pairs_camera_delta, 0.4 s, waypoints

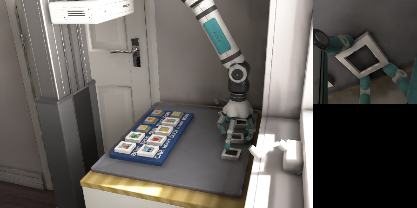R 303 119 1217, 6 92 38, 98 2 -22, 62, tips 0 -39 146, 106 -35 135, 22 32 147, -22 32 147, -107 -35 135. Camera 612, -6 -93 -37

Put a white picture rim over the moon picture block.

position x=-27 y=-41 z=+11 rotation rx=+0.0 ry=+0.8 rz=+0.3 grip=-15 thumb thumb_x=+0 thumb_y=+4 thumb_z=-1 index index_x=-5 index_y=+2 index_z=+4 middle middle_x=+0 middle_y=-4 middle_z=-1 ring ring_x=+1 ring_y=-3 ring_z=-1 little little_x=+4 little_y=+1 little_z=+3
